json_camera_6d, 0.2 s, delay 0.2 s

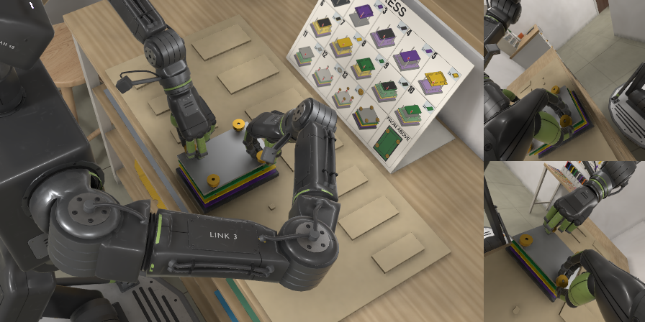R 45 -10 1360, 0 58 81, -72 -56 40, 19, tips 15 31 124, 24 64 125, 6 64 125, -10 40 60, -21 41 54. L -111 -27 1373, 0 58 82, -52 -70 49, 18, tips 16 -30 125, 24 -61 125, 6 -64 125, -9 -40 59, -21 -40 54. Base. Camera 1191, 0 -58 -81
{"right": {"position": [0.045, -0.010, 1.360], "rotation": [-0.691, 0.588, -0.420, -0.723, -0.561, 0.404], "gripper": 0.019, "thumb": [0.015, 0.031, 0.124], "index": [0.024, 0.064, 0.125], "middle": [0.006, 0.064, 0.125], "ring": [-0.010, 0.040, 0.060], "little": [-0.021, 0.041, 0.054]}, "left": {"position": [-0.111, -0.027, 1.373], "rotation": [-0.852, 0.427, -0.305, -0.524, -0.697, 0.490], "gripper": 0.018, "thumb": [0.016, -0.030, 0.125], "index": [0.024, -0.061, 0.125], "middle": [0.006, -0.064, 0.125], "ring": [-0.009, -0.040, 0.059], "little": [-0.021, -0.040, 0.054]}, "base": [0.000, 0.000, 0.000]}

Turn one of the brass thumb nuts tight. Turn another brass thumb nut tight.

{"right": {"position": [0.044, -0.010, 1.360], "rotation": [-0.969, 0.202, -0.142, -0.247, -0.786, 0.567], "gripper": 0.003, "thumb": [0.016, 0.041, 0.121], "index": [0.023, 0.060, 0.124], "middle": [0.006, 0.058, 0.123], "ring": [-0.010, 0.041, 0.057], "little": [-0.021, 0.042, 0.052]}, "left": {"position": [-0.110, -0.027, 1.371], "rotation": [-1.000, -0.009, 0.015, 0.016, -0.812, 0.583], "gripper": 0.003, "thumb": [0.015, -0.048, 0.119], "index": [0.023, -0.056, 0.123], "middle": [0.006, -0.056, 0.122], "ring": [-0.010, -0.041, 0.057], "little": [-0.021, -0.041, 0.052]}, "base": [0.000, 0.000, 0.000]}
